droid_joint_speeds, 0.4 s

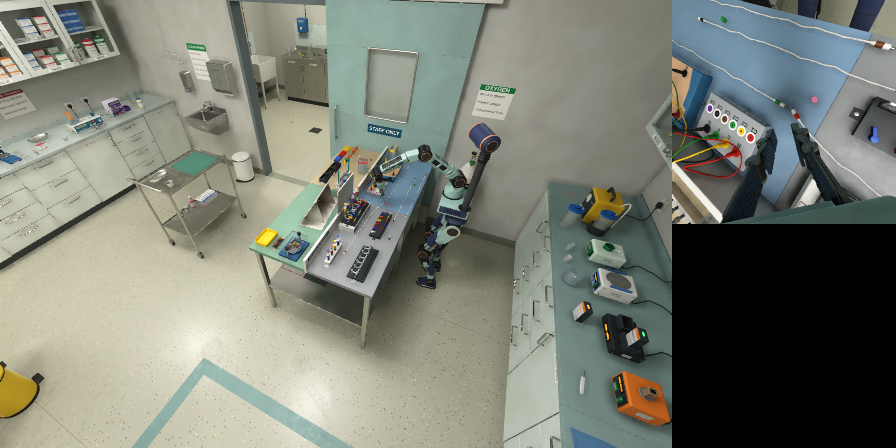R joints -27 47 -4 76 -17 71 -10, 554 137 973, -8 -39 -92, -67 71 -24, 28. Torso joints 400. Base. Camera 48 2000 2427, 32 -65 -69, -90 -43 -2

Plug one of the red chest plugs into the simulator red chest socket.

[-0.04, 0.33, 0.05, -0.32, -0.15, 0.46, -0.42, 0.80, 0.000, 0.000, 0.000, 0.000]
